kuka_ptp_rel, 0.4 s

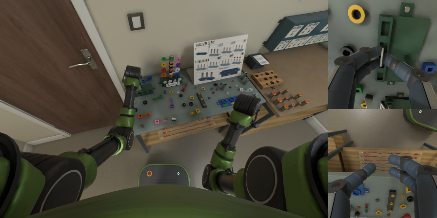R joints 21 -2 137 -29 -102 -147, 384 -392 915, 0 0 -100, -37 93 0, 20, tips 0 -19 145, 12 18 147, -12 18 147. L joints -6 24 88 -14 -74 -159, 668 182 846, 0 0 -100, 97 26 0, 0, tips 0 7 144, 12 -8 146, -12 -8 146. Torso joints 562. Base. Head 0 60. Camera 100 -1 1551, 50 0 -87, 0 -100 0

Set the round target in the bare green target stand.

R: GRIP(20.4)
L: PTP_REL {A1 0.11, A2 -0.26, A3 -1.11, A4 0.38, A5 1.32, A6 0.40}
L: GRIP(0.3)
